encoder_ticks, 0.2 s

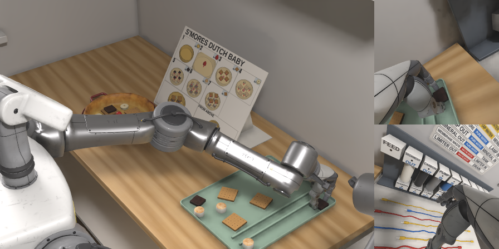R joints 64 71 -38 82 -115 80 -144, 714 -410 237, 0 0 -100, 97 -26 0, 104, tips 9 -10 133, 25 112 135, 7 113 135, -11 113 131. L joints 84 11 -93 47 59 -60 83, 848 -18 20, 0 0 -100, -97 -25 0, 18, tips 15 -26 134, 16 -73 136, 7 -47 79, -11 -43 70. Torso joints 688. Base. Camera -81 -942 1163, 39 72 -57, 87 -48 -1
2773,2859,1611,2977,734,2959,404,104,9,-10,133,25,112,135,7,113,135,-11,113,131,3005,2174,990,2587,2714,1364,2990,18,15,-26,134,16,-73,136,7,-47,79,-11,-43,70,688,0,0,2048

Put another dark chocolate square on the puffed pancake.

2774,2859,1611,2977,734,2959,404,104,9,-10,133,25,112,135,7,113,135,-11,113,131,3008,2178,993,2595,2714,1359,2991,14,15,-28,134,16,-70,135,7,-47,77,-11,-44,68,688,0,0,2048
